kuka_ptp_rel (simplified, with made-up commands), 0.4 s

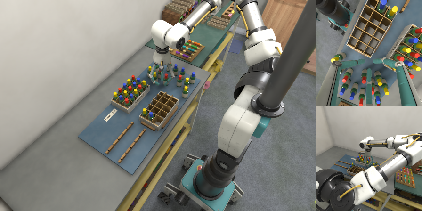R joints 131 39 -119 130 108 -70 76, 467 -107 940, 0 0 -100, 100 9 0, 29, tips 0 -22 199, 18 10 199, -18 10 199. Torso joints 287. Base. Camera 45 449 1666, 38 -47 -80, -78 -62 0

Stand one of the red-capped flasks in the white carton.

PTP_REL {A1 -0.29, A2 5.71, A3 -2.65, A4 -2.78, A5 -1.91, A6 -1.91, A7 -7.68}
GRIP(29.4)
